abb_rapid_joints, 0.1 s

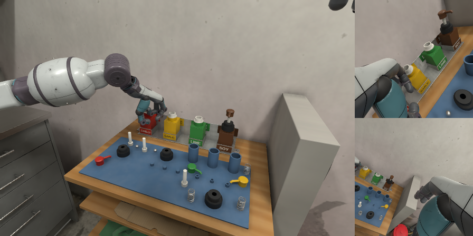R joints 131 70 -52 122 -88 108 -130, 520 -330 509, 0 0 -100, 100 0 0, 119, tips 21 -14 152, 30 130 154, 6 130 155. L joints 95 41 -65 99 54 -73 37, 822 126 112, 0 0 -100, -96 29 0, 13, tips 24 -35 133, 26 -82 135, 9 -54 92. Torso joints 450. Camera 255 -270 472, 80 40 -44, 46 -89 2
T_ROB_R: MoveAbsJ [130.7,69.7,-52.4,121.9,-87.7,107.8,-129.9], vmax, fine, tool0;
T_ROB_R: g_MoveTo 119.0;
T_ROB_R: Set_thumb [21.3,-13.6,151.9];
T_ROB_R: Set_index [29.9,129.6,153.6];
T_ROB_R: Set_middle [5.8,130.3,154.5];
T_ROB_L: MoveAbsJ [95.0,41.4,-65.4,99.4,53.9,-72.5,37.3], vmax, fine, tool0;
T_ROB_L: g_MoveTo 12.8;
T_ROB_L: Set_thumb [24.3,-34.9,133.3];
T_ROB_L: Set_index [26.2,-81.9,135.0];
T_ROB_L: Set_middle [8.7,-54.2,92.3];
Set_torso [450.4];

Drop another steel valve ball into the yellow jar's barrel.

T_ROB_R: MoveAbsJ [130.8,69.7,-52.5,121.9,-87.8,107.9,-129.8], vmax, fine, tool0;
T_ROB_R: Set_thumb [21.2,-13.5,151.9];
T_ROB_R: Set_index [30.0,129.5,153.6];
T_ROB_L: MoveAbsJ [91.9,40.9,-66.5,103.0,49.9,-72.3,41.2], vmax, fine, tool0;
T_ROB_L: g_MoveTo 12.6;
T_ROB_L: Set_thumb [24.4,-34.6,133.3];
T_ROB_L: Set_index [26.2,-82.0,135.0];
T_ROB_L: Set_middle [8.7,-54.2,92.5];
